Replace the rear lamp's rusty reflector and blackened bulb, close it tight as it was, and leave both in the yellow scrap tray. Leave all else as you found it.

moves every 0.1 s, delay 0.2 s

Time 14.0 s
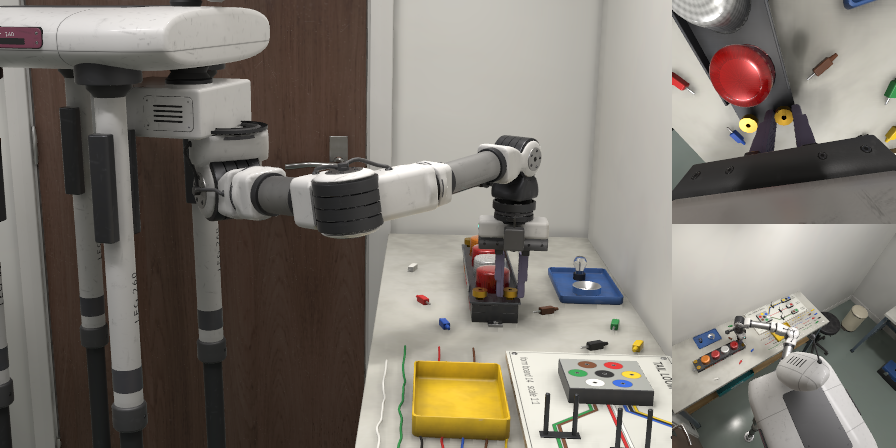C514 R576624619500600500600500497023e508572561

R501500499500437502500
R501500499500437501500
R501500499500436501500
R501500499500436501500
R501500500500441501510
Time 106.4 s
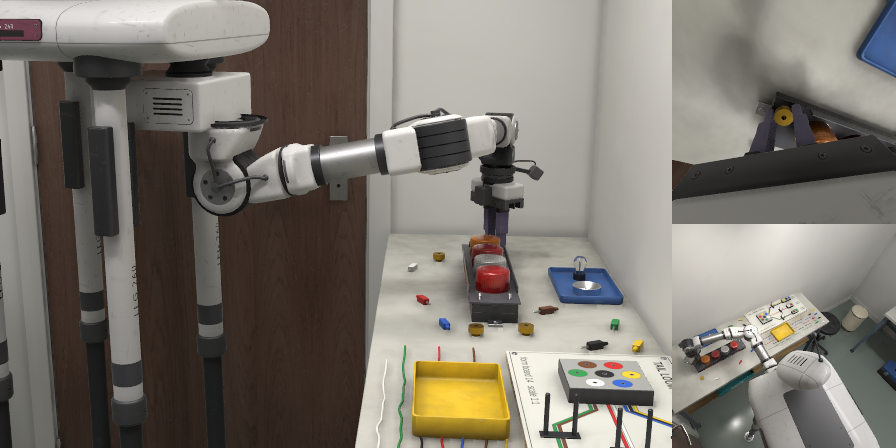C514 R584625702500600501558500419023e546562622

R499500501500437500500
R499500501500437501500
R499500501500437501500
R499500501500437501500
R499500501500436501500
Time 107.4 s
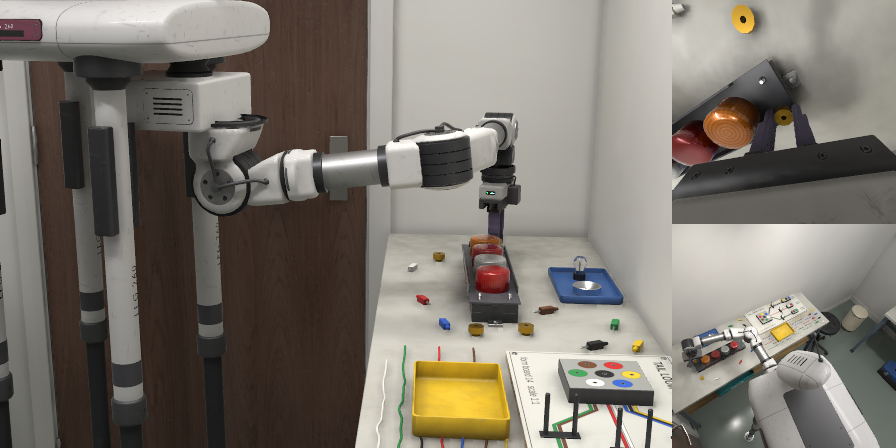C514 R584625702501600501528499596023e547568621

R498500501499441501510
R498500501499461501507
R498500500499483501500
hold
hold
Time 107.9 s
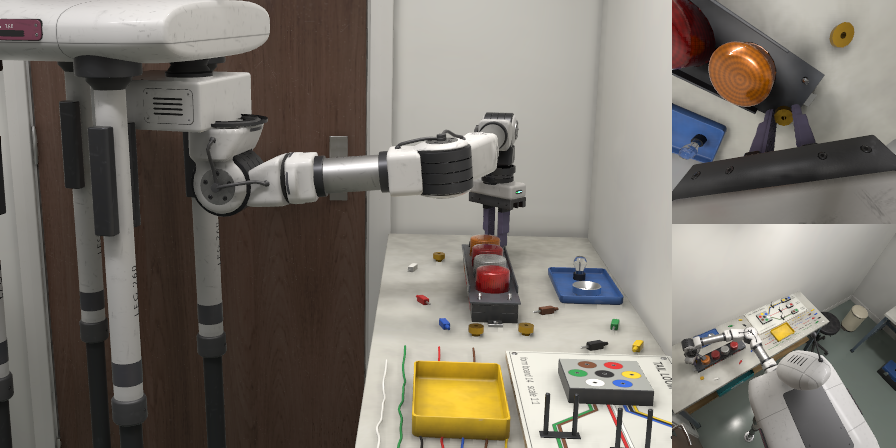C514 R584625702501600501436500577023e548571621

hold
hold
hold
hold
R501500500500525499500
R501500500500550499500
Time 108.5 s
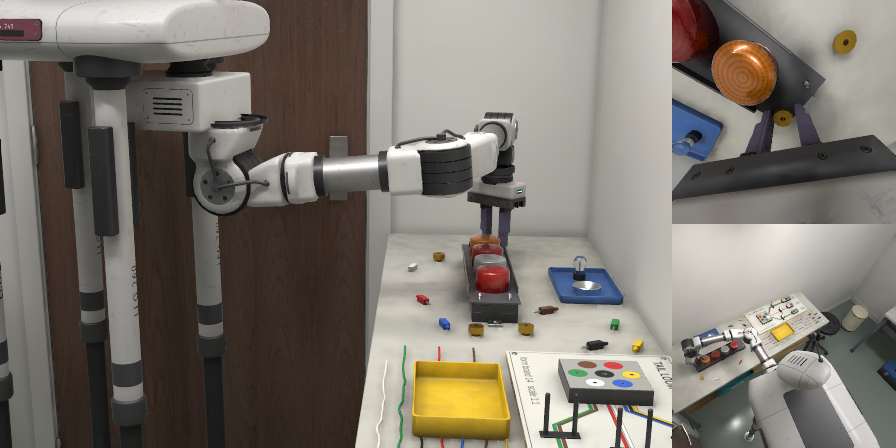C514 R584625702500600500433500574030e548571621

R500500500500562499500
R500500500500562499500
R500500500501563499500
R500500500501563499500
R500500500501563499500
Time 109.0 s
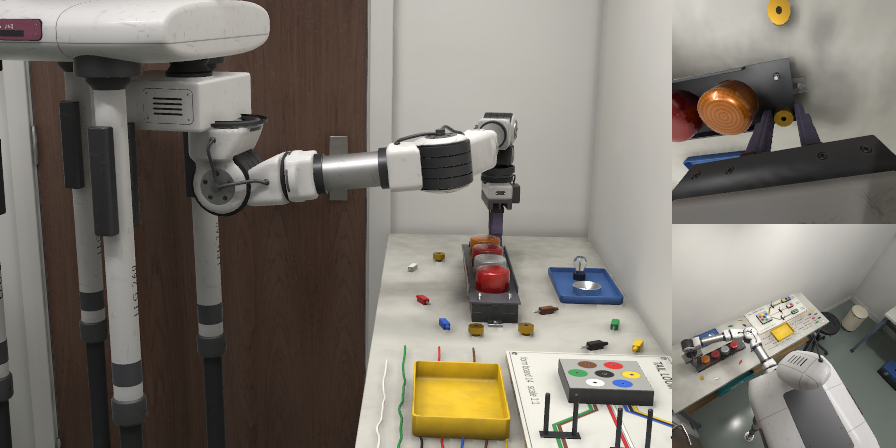C514 R584625702501600500515500599030e547569621

R501500500500563499500
R501500500500563500500
R500500500501563499500
R500500500501563499500
R500500500500563499500
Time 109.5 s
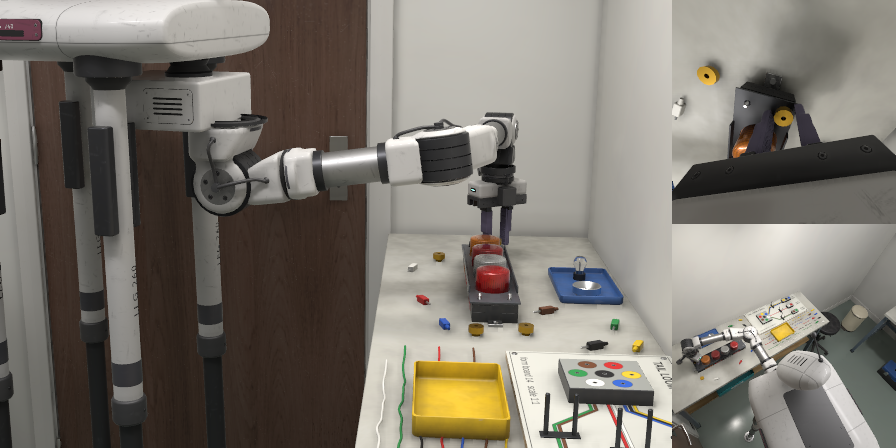C514 R584625702500600500595500530030e547566622

R501500500500563499500
R500500500500563499500
R500500500501563499500
R500500500501563499500
R500500500500563499500
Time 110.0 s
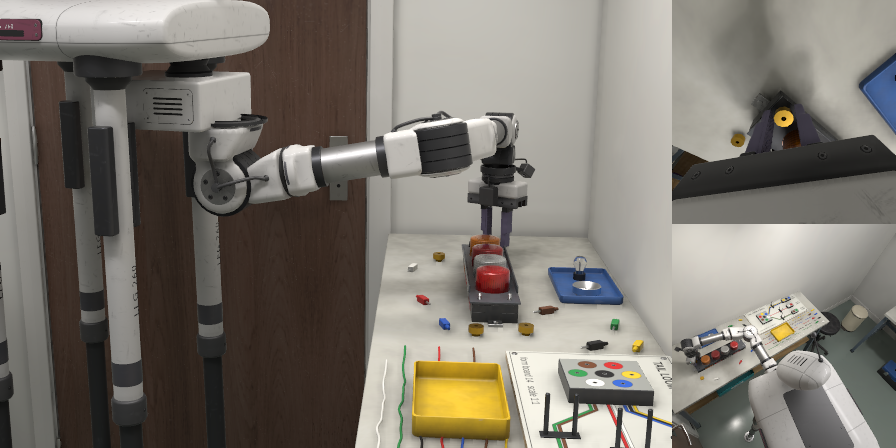C514 R584625702500600499569499427030e547563622

R500500500500563499500
R500500500501563499500
R501500500501563499500
R501500500500563499500
R500500501500563500500
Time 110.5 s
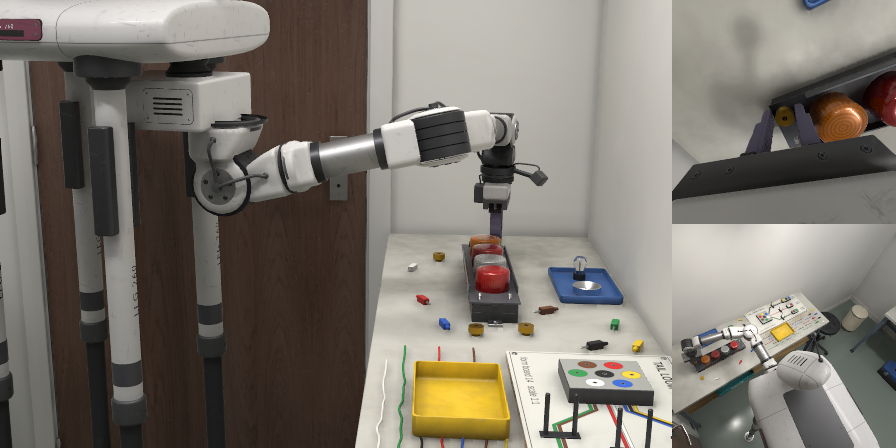C514 R584625702500600500465500406030e546558623

R500499500500563499500
R501499499501559499470
R501500499501538499500
R500500500500511500500
R500500500500478501500
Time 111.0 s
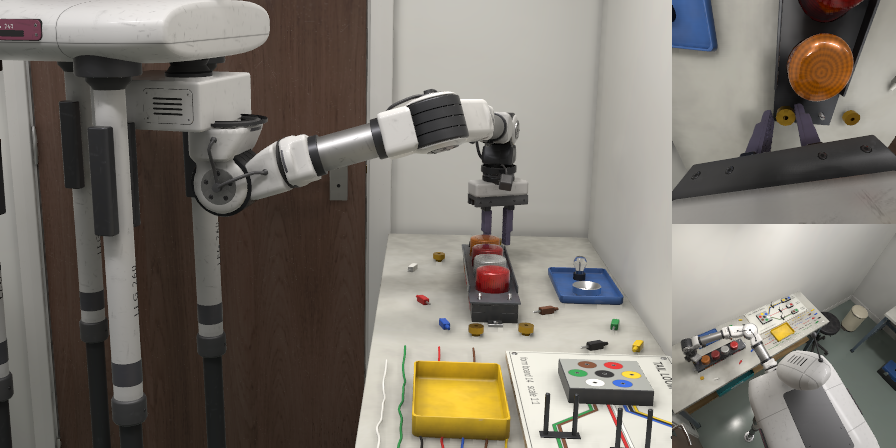C514 R585625702500600500401500485030e545553624

R502500500500453500500
R502500500500439501500
R502500500499436501500
R502500500500435500500
R502500500500436501500
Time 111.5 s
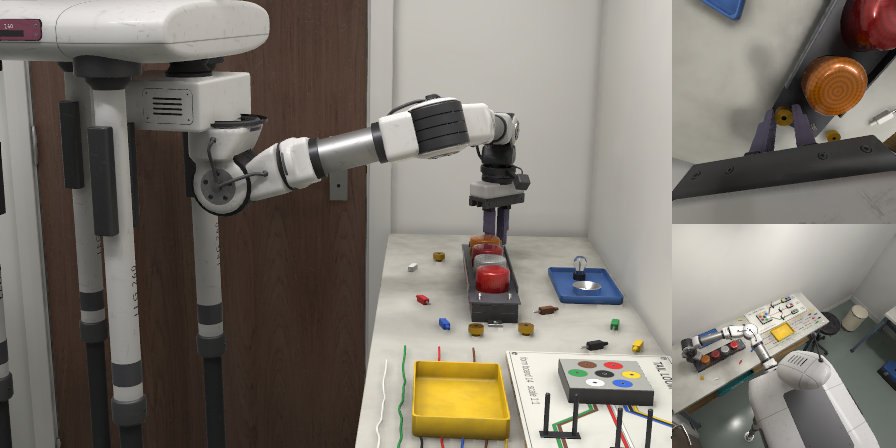C514 R584625702500600500419500441023e545555623

R502500500499436501500
R502500500499436501500
R502500500499435500500
R502500500499436500500e502511499
R502500500499436501500
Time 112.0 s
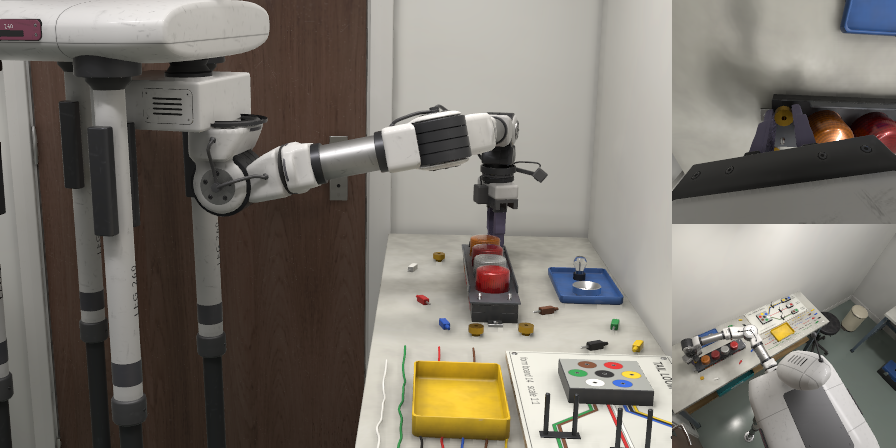C514 R584625702500600500518500402023e546560622

R502500500499436501500
R502501501500435500500
R502501501500435500500
R502501501500436501500
R502501501500436501500
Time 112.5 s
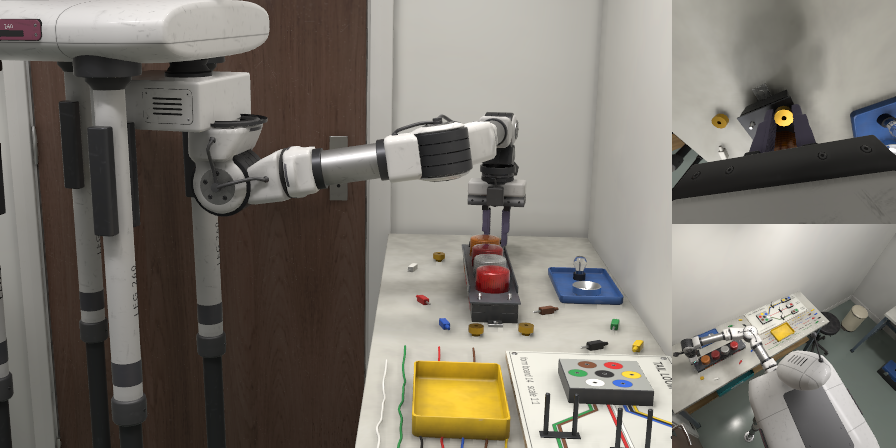C514 R584625702500600499596500473023e547564622

R501501501500436501500
R501501501500436501500
R501501501500436501500
R501501501500435501500
R501501501499435501500
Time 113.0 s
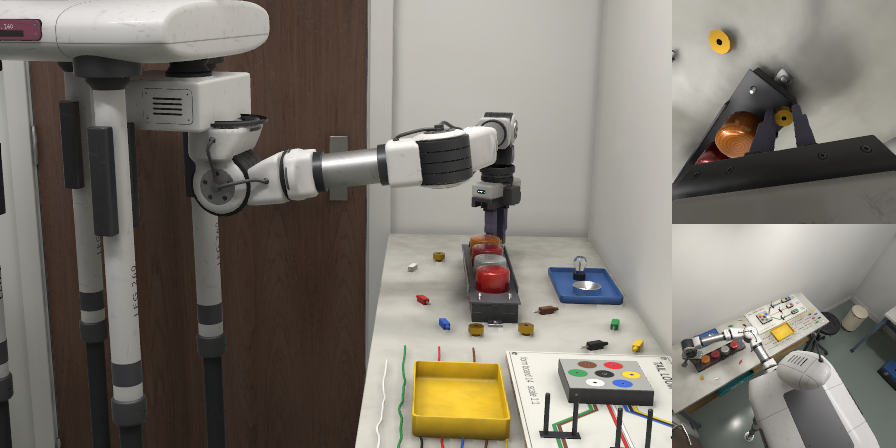C514 R584625702501600500558499581023e547567621

R501501501499436501500
R501501501499436501500
R501501501499440501510
R501501501499460501507
R501501501499482500500
